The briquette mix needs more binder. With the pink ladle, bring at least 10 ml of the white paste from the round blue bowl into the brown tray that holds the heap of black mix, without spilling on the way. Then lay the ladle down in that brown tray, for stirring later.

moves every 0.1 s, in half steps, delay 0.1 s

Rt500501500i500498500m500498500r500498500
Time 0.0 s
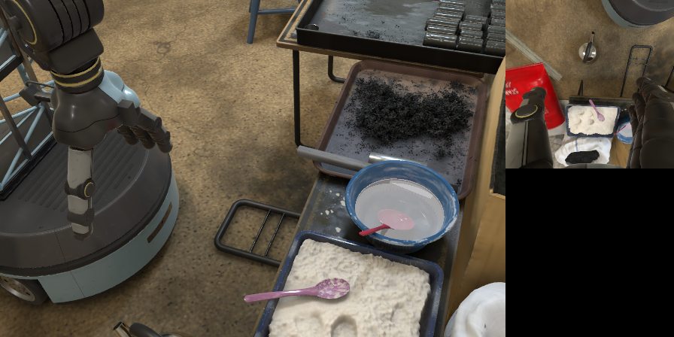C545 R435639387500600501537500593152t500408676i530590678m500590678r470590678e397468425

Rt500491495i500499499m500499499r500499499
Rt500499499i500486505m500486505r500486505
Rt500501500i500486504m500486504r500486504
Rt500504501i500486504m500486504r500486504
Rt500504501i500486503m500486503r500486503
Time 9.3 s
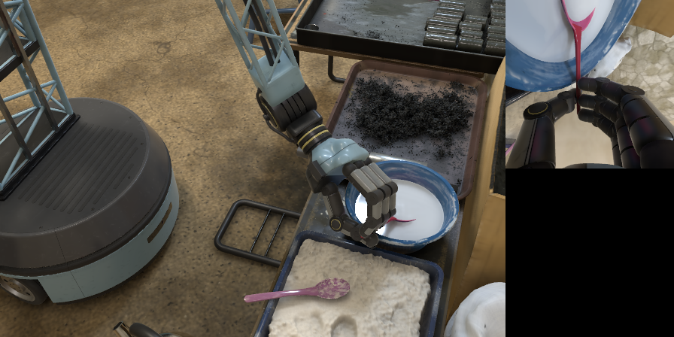C545 R536688397553543427563422499000t500473677i530491660m500491660r470491660e460549442

R493502494508496481500
R492498492512498482500
R490494492514498485500
R490490492513498487500
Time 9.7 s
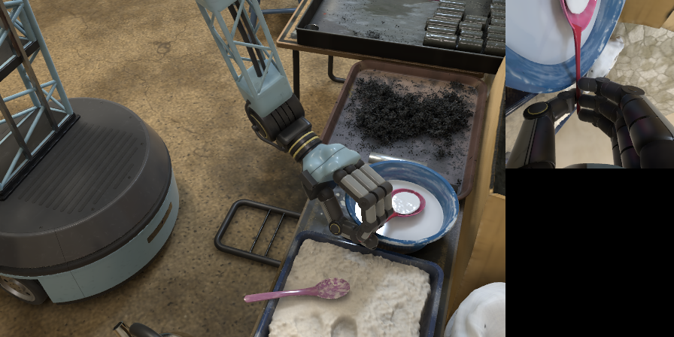C545 R535689396560540431552415495000t500473677i530490660m500491660r470491660e456551436

R492482490513500489500
R494476492510500490500
R495468493508500494500e479474475
R497470495505498495500
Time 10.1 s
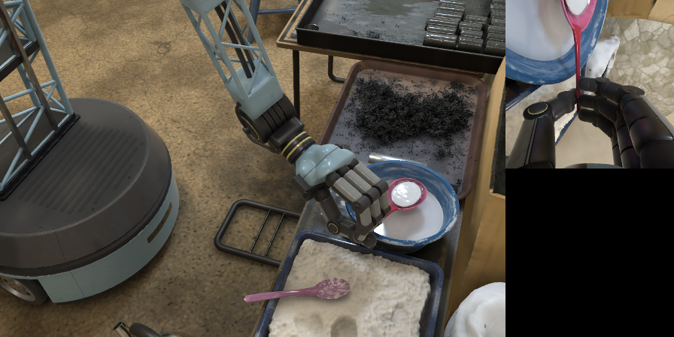C545 R533685394563541434545411487000t500473677i530490660m500491660r470491660e452547431

R497476495
R498484500502500498500
R500492500
hold
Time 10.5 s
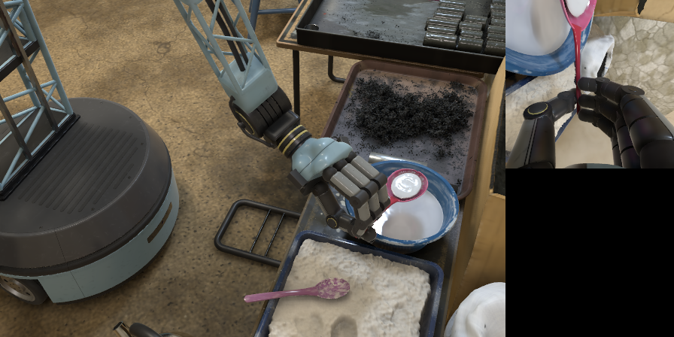C545 R533681394564542436543411485000t500473677i530490660m500491660r470491660e449543428

hold
hold
hold
hold
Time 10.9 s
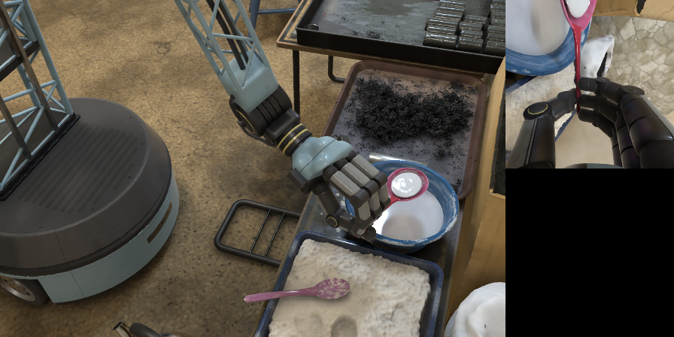C545 R533680393564542436543411485000t500473677i530490660m500491660r470491660e449542428

hold
hold
hold
hold
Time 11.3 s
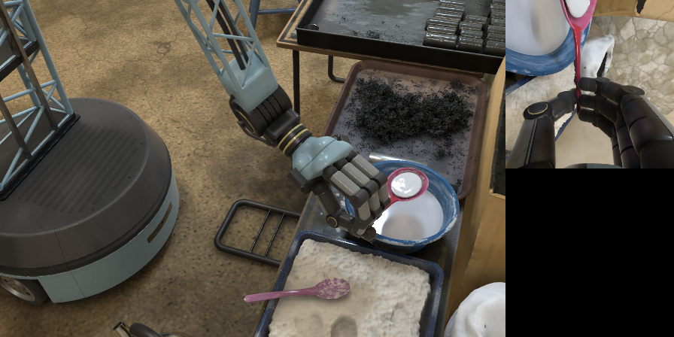C545 R533680394564542436543411485000t500473677i530490660m500491660r470491660e449542428

hold
hold
hold
hold
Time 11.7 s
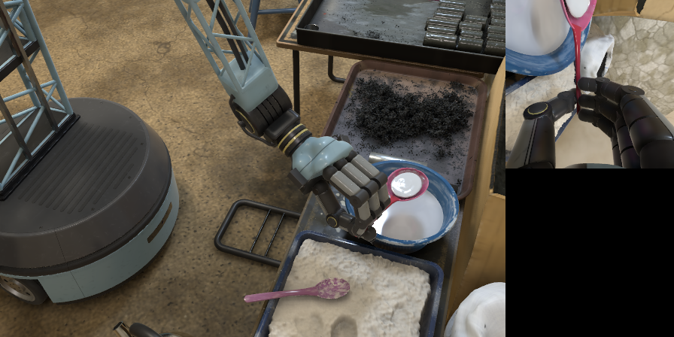C545 R533680394564542436543411485000t500473677i530490660m500491660r470491660e449542428

hold
hold
hold
hold
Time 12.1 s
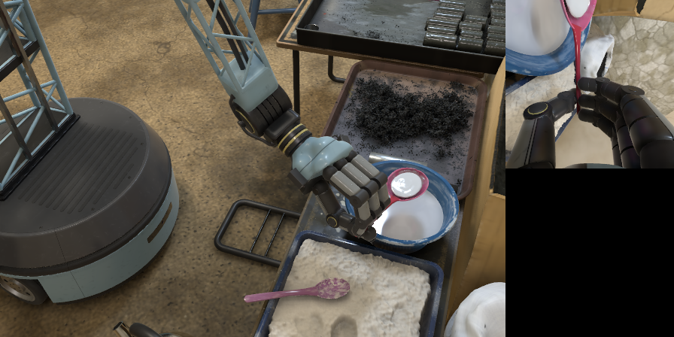C545 R533680394564542436543411485000t500473677i530490660m500491660r470491660e449542428

hold
hold
R500498510500502498500
R499498524500504498500
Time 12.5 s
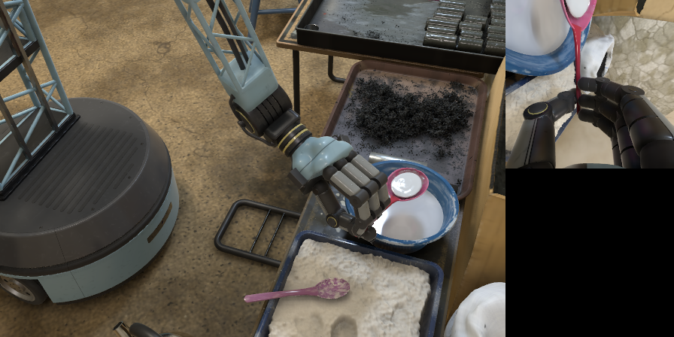C545 R533680394564542436543411485000t500473677i530490660m500491660r470491660e449542428

R500496547500510500500
R500496566500514500500
R501494586500520500500
R499494602500522500500e540512552
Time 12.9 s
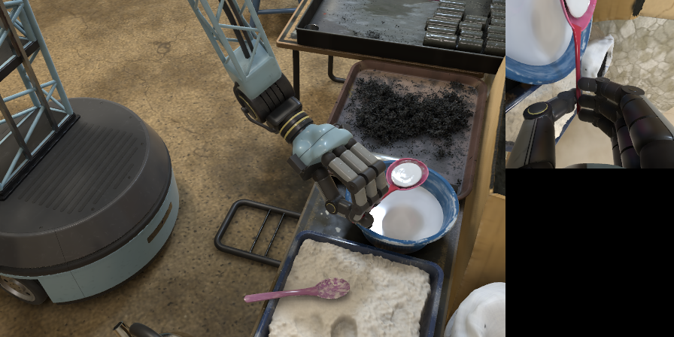C545 R532680402561542432541411482000t500473677i530490660m500491660r470491660e453542432

R501494615500524500500e542516559
R500496617500526500500e541518563
R504498618500526500500e542528567
R505500616500526500500
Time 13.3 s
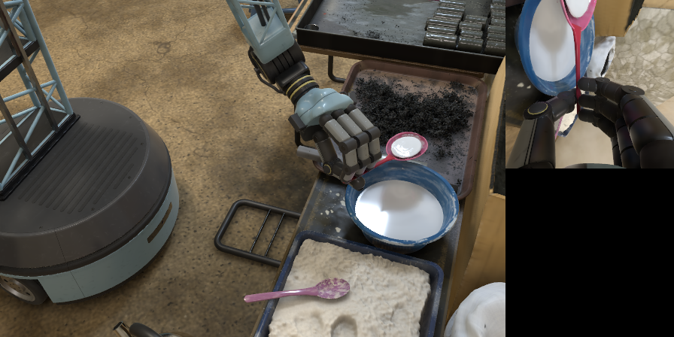C545 R532679424549542424538411476000t500473677i530490660m500491660r470491660e461544444

R505502616500524500500
R505508616500524500500
R509510617498524500500e534554577
R509514615498524502500
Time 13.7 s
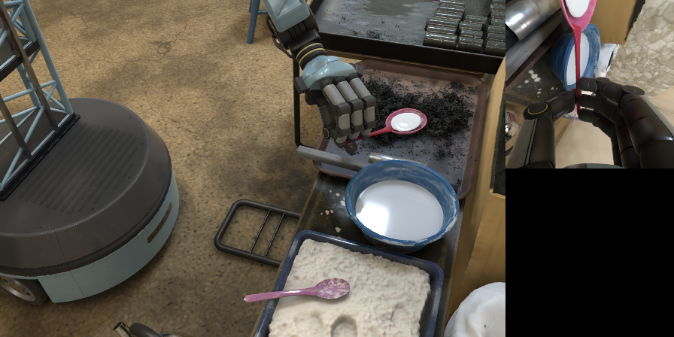C545 R532679448535542417534411469000t500473677i530490660m500491660r470491660e468551458

R509518613500524502500
R510518611500524500500
R510518609502522500500
R511518605505522503500
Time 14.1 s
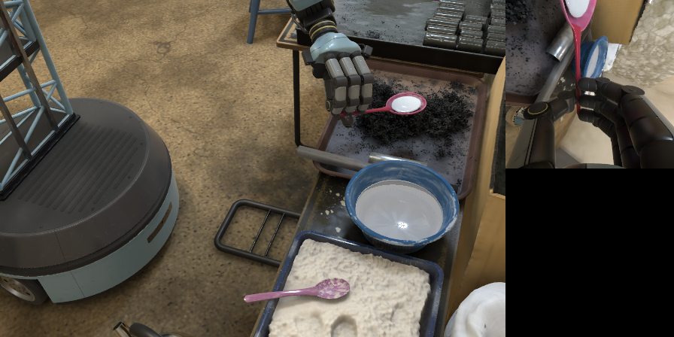C545 R533682471520542412529411464000t500473677i530490660m500491660r470491660e474562475

R512516591513520505500
R510514572523518507500e501524523
R509510541533512509500e495504476
R507506516537508510500
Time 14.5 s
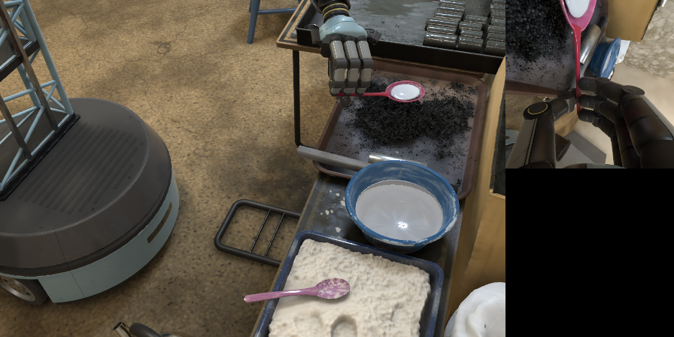C545 R535686490505550414527416453000t500473677i530490660m500491660r470491660e476570487

R505502497539506511500
R504502491539504509500
R503502486539504509500
R502504484539502509500
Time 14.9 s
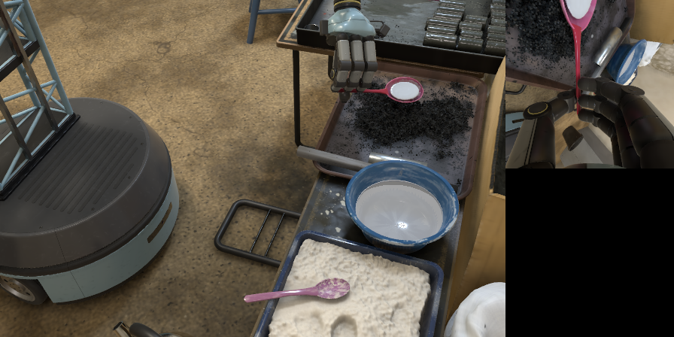C545 R536688492497570429530433432000t500473677i530490660m500491660r470491660e473568476

R504504484539502511500
R504504484541504511500
R503506486541504511500
R501508486539504509500
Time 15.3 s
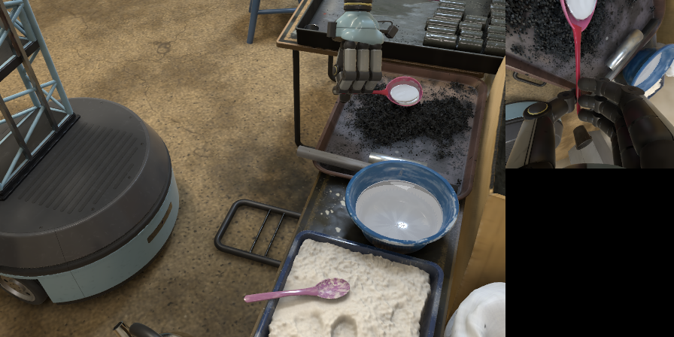C545 R536689490489586450532456416000t500473677i530490660m500491660r470491660e469567462

R501508486539504509500
R503508486537504508500
R503508486533504507500
R502508490527502506500
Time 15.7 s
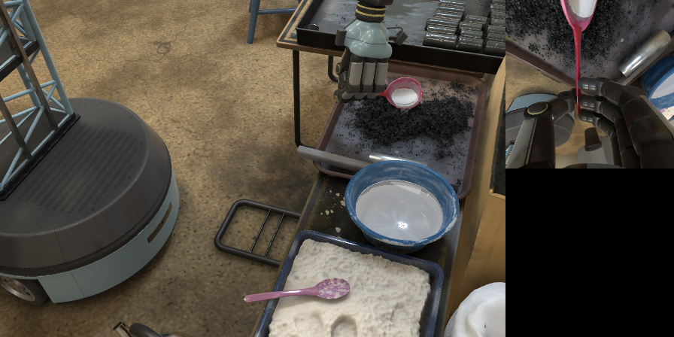C545 R536691489481595475532482407000t500473677i530490660m500491660r470491660e463570451

R499504494520502504500r500496497
R499504496512502503500
R500502498506500501500
hold
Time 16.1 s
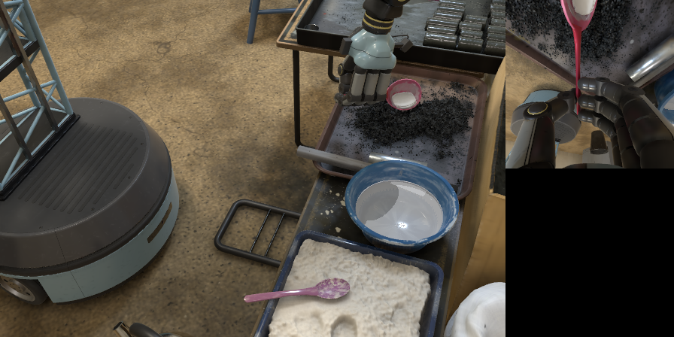C545 R537692488477597490531497405000t500473677i530490660m500491660r470491660e460574447

hold
hold
hold
hold
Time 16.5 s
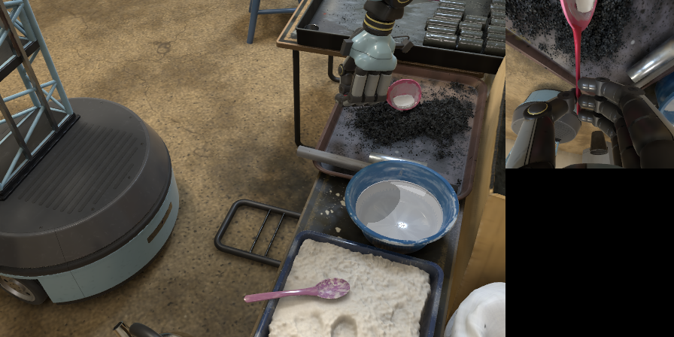C545 R537692487477597490531498405000t500473677i530490660m500491660r470491660e460575447

hold
hold
R500500498498502500500
R499500494494502499500
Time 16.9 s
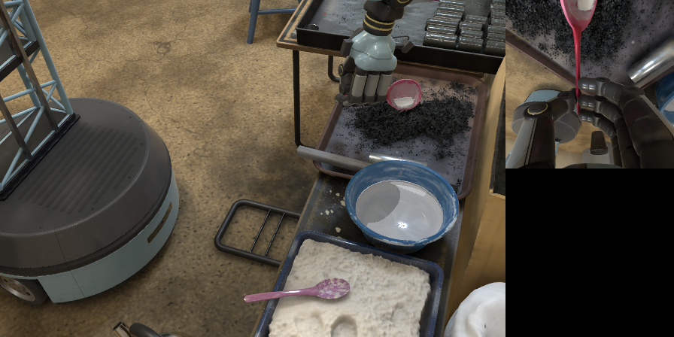C545 R537692487477597490531498405000t500473677i530490660m500491660r470491660e460575446

R501500486489502495500
R503502478483504492500
R502504472476504490500
R501506467469506491500e513490517
